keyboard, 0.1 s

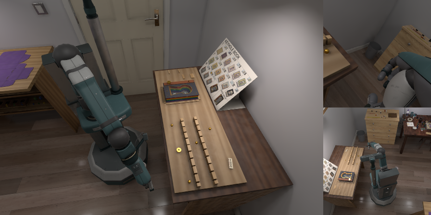R -66 707 193, 17 98 7, 41 -1 -91, 20, tips 17 23 106, 17 71 108, 6 44 74. Base. Camera 811, -1 77 63, 100 2 0

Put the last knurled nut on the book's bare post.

B 0 0 3.3
